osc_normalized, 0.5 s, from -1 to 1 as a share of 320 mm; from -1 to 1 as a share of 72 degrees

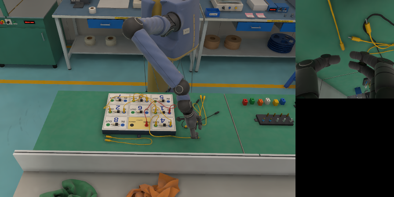R 753 -674 64, 27 32 -91, -50 85 16, 22, tips 0 -23 159, 15 22 160, -15 21 160. Base. Camera 1166 -1551 1194, -50 53 -68, 71 70 2

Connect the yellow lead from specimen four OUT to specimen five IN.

[0.012, 0.005, -0.050, -0.001, -0.010, 0.010, 0.71, 0.000, 0.000, 0.000, 0.000, 0.000, 0.000, 0.000, 0.000, 0.000, 0.000, 0.000, 0.000]
